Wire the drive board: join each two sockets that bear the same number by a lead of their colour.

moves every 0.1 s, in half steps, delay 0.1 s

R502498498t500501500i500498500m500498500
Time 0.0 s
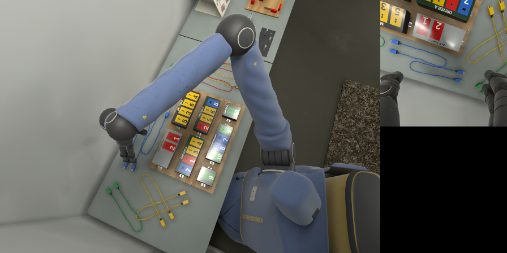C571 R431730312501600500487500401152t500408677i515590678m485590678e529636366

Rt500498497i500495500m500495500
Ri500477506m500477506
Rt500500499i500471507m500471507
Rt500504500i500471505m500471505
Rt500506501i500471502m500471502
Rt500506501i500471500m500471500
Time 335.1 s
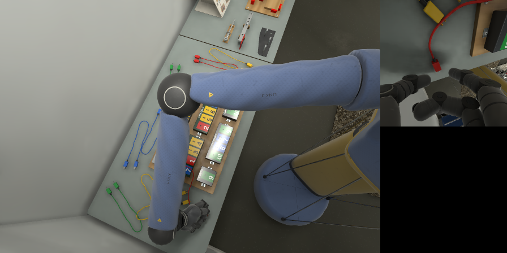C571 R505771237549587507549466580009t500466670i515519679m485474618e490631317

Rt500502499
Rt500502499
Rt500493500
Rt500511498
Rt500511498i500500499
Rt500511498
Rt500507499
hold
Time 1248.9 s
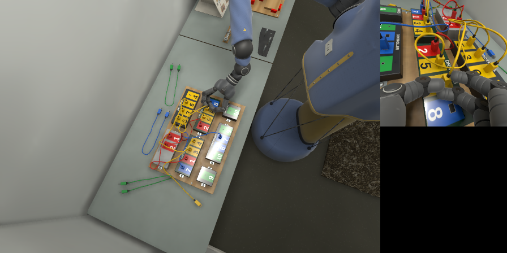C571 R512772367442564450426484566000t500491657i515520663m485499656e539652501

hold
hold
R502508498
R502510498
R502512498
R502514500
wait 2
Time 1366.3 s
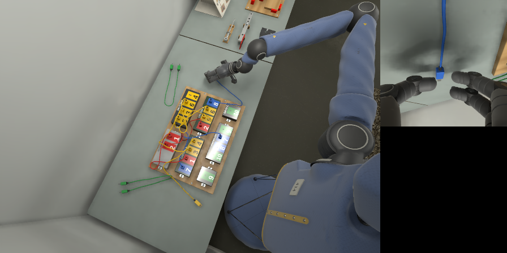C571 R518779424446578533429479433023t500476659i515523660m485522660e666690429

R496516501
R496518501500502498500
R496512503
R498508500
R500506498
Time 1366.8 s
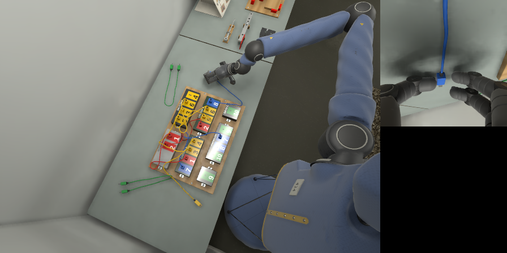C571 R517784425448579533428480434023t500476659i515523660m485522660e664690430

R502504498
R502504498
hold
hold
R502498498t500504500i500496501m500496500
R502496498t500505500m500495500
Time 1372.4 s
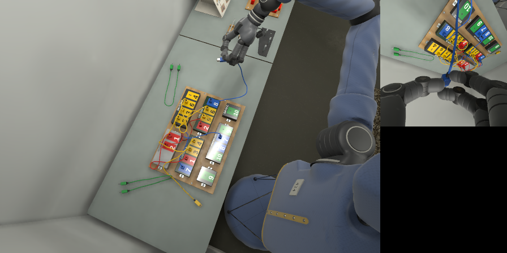C571 R527701394448579469526480405000t500490657i515519664m485500656e668682429

R500496492500496498500t500509494i500482490m500498499
R500496492t500507496i500484491m500499500
R500494492500498498500
R500494492502498498500m500499500
R500494492502496498500
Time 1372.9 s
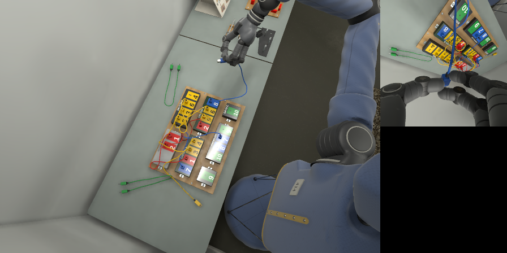C571 R527700393450580467528479406000t500490658i515519664m485501657e666682429

R500494492
R502494491500498498500
R502494491500498498500
R500494492500496498500
R500494492
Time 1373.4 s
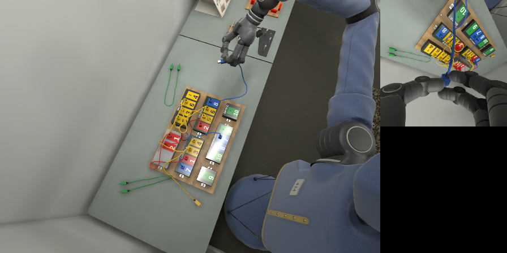C571 R527700392452581466530479407000t500490658i515519664m485501657e663682430

R500494492502498498500
R502494491502498498500
R500494492500496498500
R500494492
R500494490500496500500
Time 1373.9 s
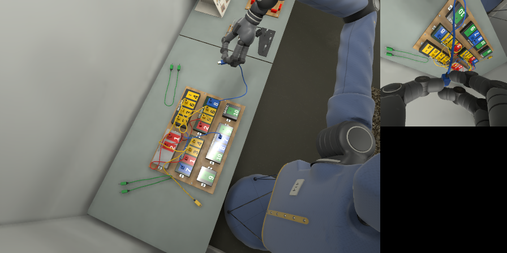C571 R527699390454582465532479408000t500490658i515519664m485501657e661681431

R500494490
R500494490502496498500e504490497
R500494492e507484496
R500494492
R502496491500496498500
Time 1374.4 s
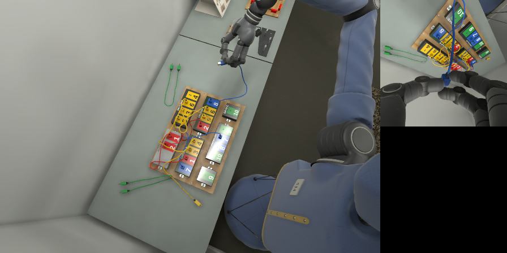C571 R527698389455582464534479409000t500490658i515519664m485501657e660679431

R502494491499496496500e502490498
R502494487501494496500e501476496
R500490482503494493500e502462498
R501486477503492493500e499454496
R503484475502490491500e493450497
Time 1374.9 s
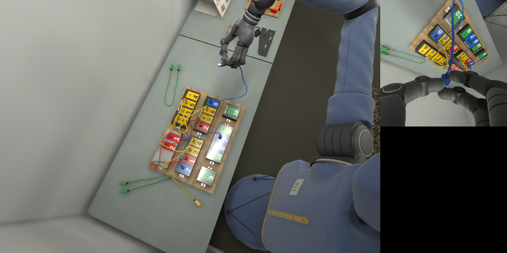C571 R527698387458583463537478410000t500490658i515519664m485501657e659676431

R503486475502488491500e489448496
R503486475502488491500e487450497
R503486475502488491500e487452497
R501486473502488491500e481456498
R498488460505482485500e467430497
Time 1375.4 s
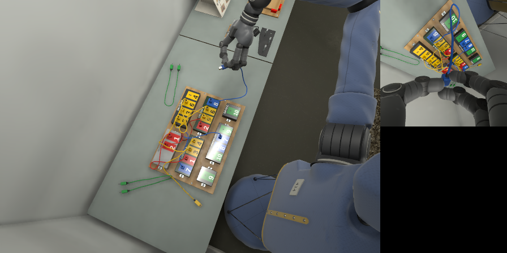C571 R527696383466586461543477413000t500490658i515519664m485501657e656666431

R495488444508476478500e443398491
R491488435509474476500t500509495i500483491m500498499e429382484
R490492433511472475500t500508495i500484491m500499499e420382478
R491496435513472475500e412382469
R489502435513474475500e405386462
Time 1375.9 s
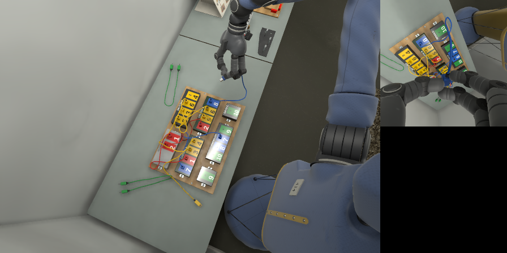C571 R526694369492593464556474421000t500490658i515519664m485501657e640640427

R487506437515476474500e399392455
R487508435517476474500e391394447
R487514437520478476500e388404441
R487516437520478476500e385412436
R490522439521478475500e381420428
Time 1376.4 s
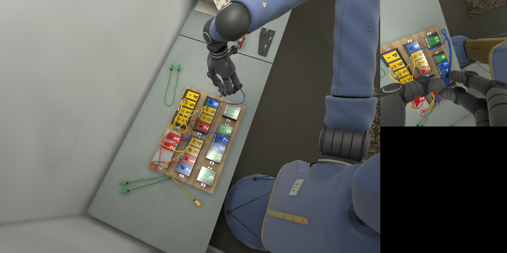C571 R524697353519596480566472430000t500490658i515519664m485501657e613610413

R490526439522478477500e377428419
R488530441524480479500e378438415
R488534443526482478500e373448409
R491540445527482480500e375460405
R491542447527484480500e376470403
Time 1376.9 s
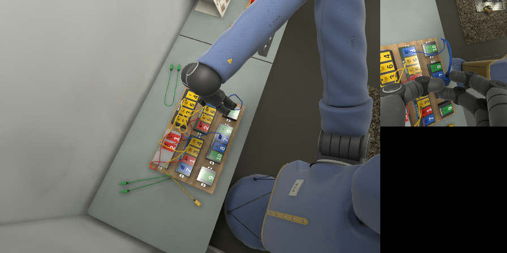C571 R522706339540591506573473437000t500490658i515519664m485501657e581591390

R492546451527484482500e375480397
R492552453527484482500e374492393
R493558455527488484500e374506391
R493564456529494484500e373520389
R494572458529498484500i500484492e369536386
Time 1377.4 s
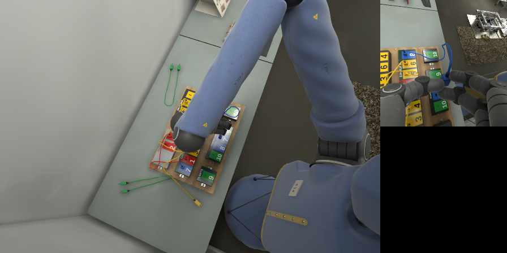C571 R520720328551579534577476440000t500490658i515519664m485501657e548587361

R494576458530500486500e372552385
R494580458528502486500t500509494i500483491m500498499e377566388
R494582458526502487500t500508495i500484491e389576394
R495576464520502490500t500509494i500483491e409568402
R496560470513502495500t500508495i500484491e442542418
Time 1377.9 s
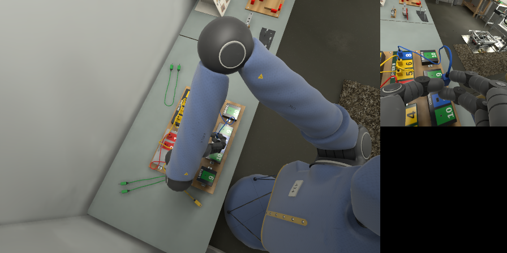C571 R518740319561560552573482434000t500490658i515519664m485501657e516600330

R500536480t500510494i500482491m500497499e472518442
R502516489t500512493i500481490m500496498e490506471
Rt500513491i500479488m500494497e499500494
hold
Rt500510494i500482490m500497499
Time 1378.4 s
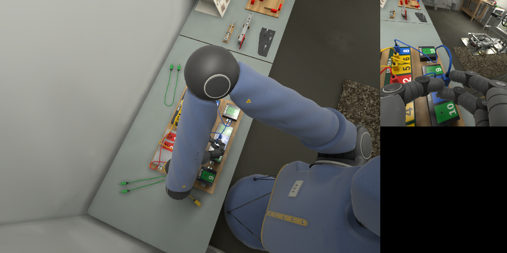C571 R518747316562557554573484433000t500490658i515519665m485500657e509606316

R500496498500500500500t500508495i500484491m500499499
hold
Rm500499499
R501500496
R502514498502500500500e490510482
R504532499504502497500e482516461
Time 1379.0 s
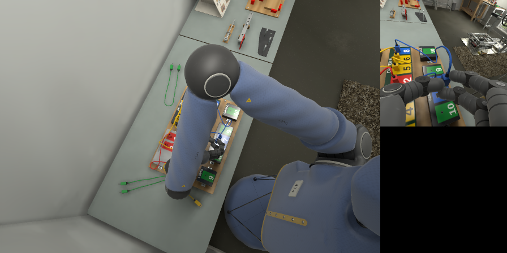C571 R518747316562557554573484433000t500490658i515519665m485501657e509606317

R504544501505504495500e472532461
R504548501505504495500t500509495i500483491m500498499
R506548501504504497500t500508495i500484491
R506542501504502499500
R504534499502500500500
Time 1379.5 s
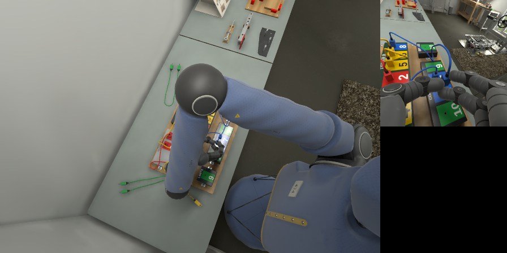C571 R519758316566553554570484430000t500490658i515519665m485501657e502614310

R504524499
R504514497
hold
R502498498
hold
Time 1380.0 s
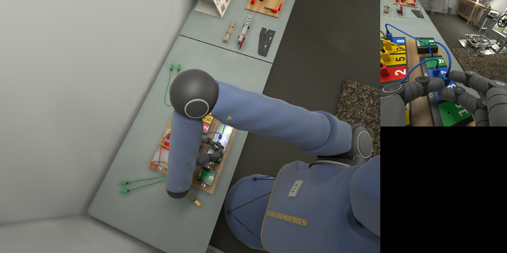C571 R519764317566552554570484430000t500490658i515519665m485501657e499620311

hold
R500504498
R499512496502500500500
R499516496
R499516496502500500500
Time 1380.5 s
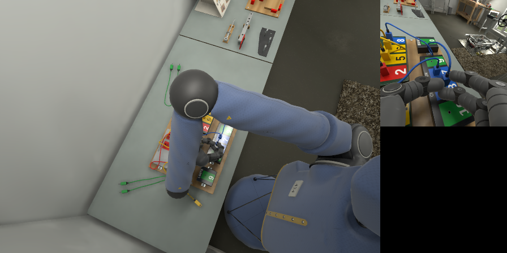C571 R519765317566552554570484430000t500490658i515519665m485501657e498621311

R499510496
hold
hold
hold
R502500498
R502502500502498500500
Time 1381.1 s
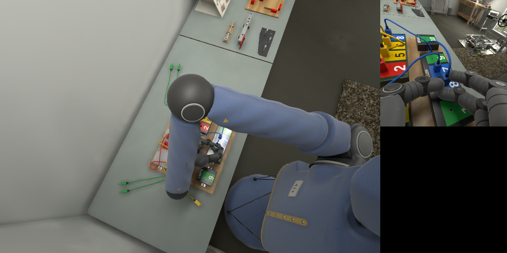C571 R519768317566552555570485430000t500490658i515519665m485501657e497624310

R502502500
R504502497
R504502497
hold
R502500498
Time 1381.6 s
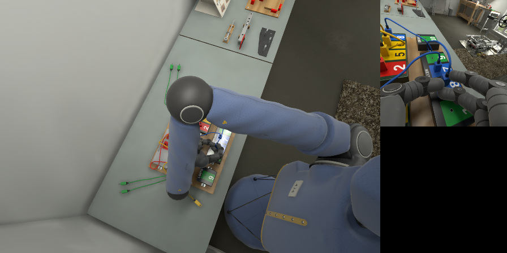C571 R519769317566551556571485431000t500490658i515519665m485501657e496625310

R502502498
Re497504495
hold
Rt500510494i500482490m500497499
Rt500508495i500484491m500498499
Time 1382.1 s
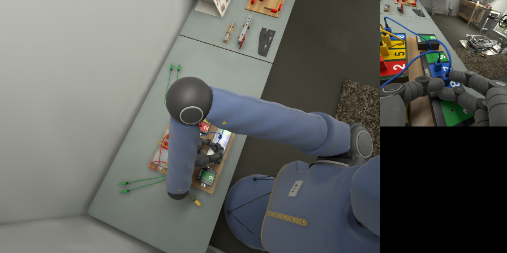C571 R519770317566551556570485431000t500490658i515519665m485501657e496625309

Rt500511493i500481490m500496498
Rt500513492i500480489m500495497
R502500498t500514490i500478487m500494496
R502502498t500516489i500477486m500492495
R502504498t500517488i500475485m500491494
hold
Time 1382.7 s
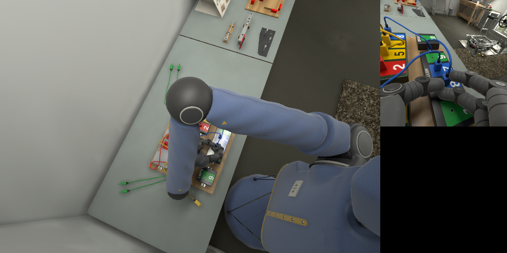C571 R519770317566551556570485431000t500490658i515519665m485500657e496626309

Rm500492495
hold
hold
hold
R502502498
hold
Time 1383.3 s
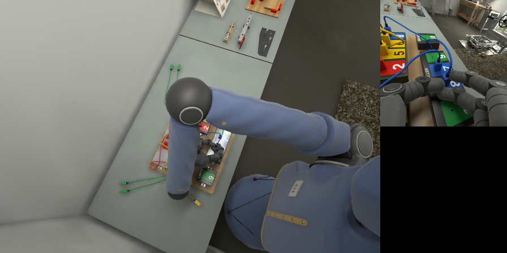C571 R519770317566551556570485431000t500490658i515519665m485499656e496626309

R502504498
R502504498
hold
R502502498500500500500
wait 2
R502502498
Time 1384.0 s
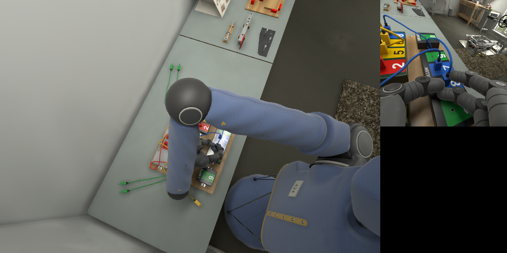C571 R519771317566551556570485431000t500490657i515519665m485499656e495627309

R502504498
R502506498
R502506498
hold
hold
R502504500496502501500
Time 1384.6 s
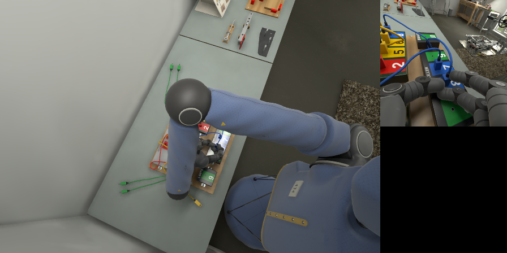C571 R519771317566551556570485430000t500490657i515519665m485499656e495627309

R502504500490504502500
R502504500488506502500
R502504500489506504500
R502504498489506504500
R502504498488506502500
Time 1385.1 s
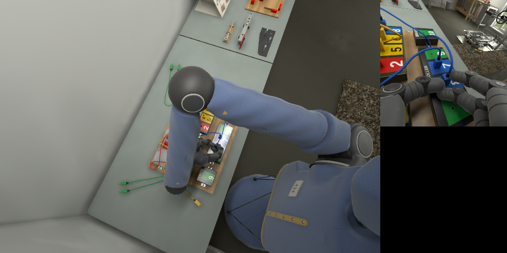C571 R519771317567556549568481429000t500490657i515519665m485499656e497625316

R502504498488506502500
R502504498488506502500
hold
hold
hold
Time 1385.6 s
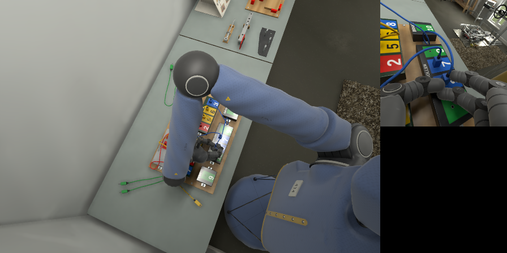C571 R519771317568560541565476428000t500490657i515519665m485499656e500623326

R503506495
R504508497
R504510497
R504512497
hold
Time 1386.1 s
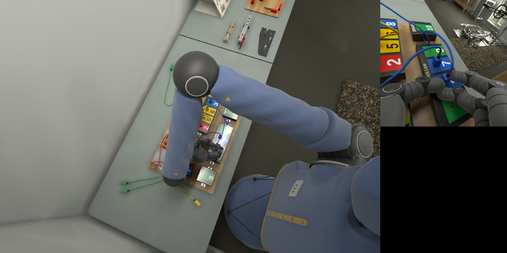C571 R519772317568560541565476428000t500491657i515519665m485499656e500624326

hold
hold
R504504497
R504506497
R504508497
hold
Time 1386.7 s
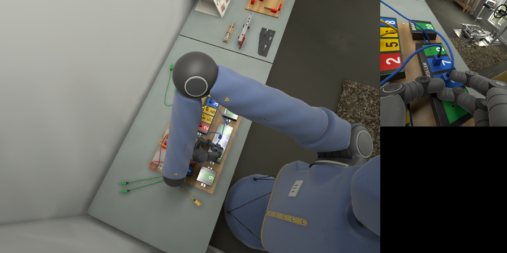C571 R519772317568560541565476428000t500491657i515519665m485499656e500624326

hold
R504510499
R504512499
Re496510499
R504514497
hold
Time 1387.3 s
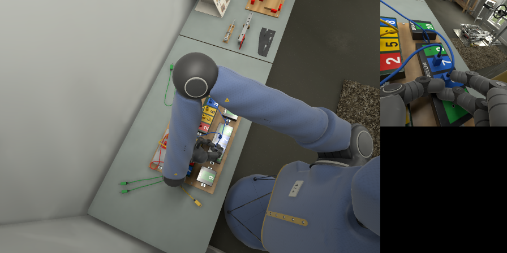C571 R519773317569560541565476428000t500491656i515520664m485499656e499625326

hold
R504512497
R504510497
R504506497
hold
R504504497
R504500497
hold
R504498497
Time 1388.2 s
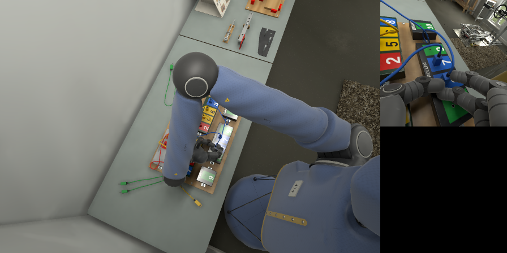C571 R519773317568560541565475428000t500491657i515520664m485499656e500624326

R504496497
R504494499
hold
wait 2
R504494497
hold
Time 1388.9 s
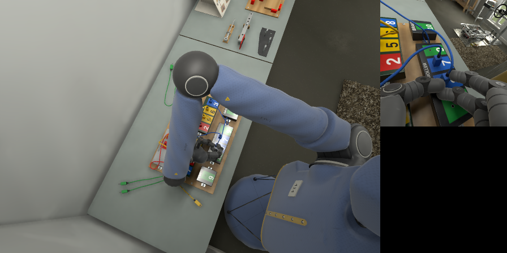C571 R519772317568560541565476428000t500491657i515519665m485499656e500624326

hold
R502496498
R502498500
R502502500
R504504497
R504506497
hold
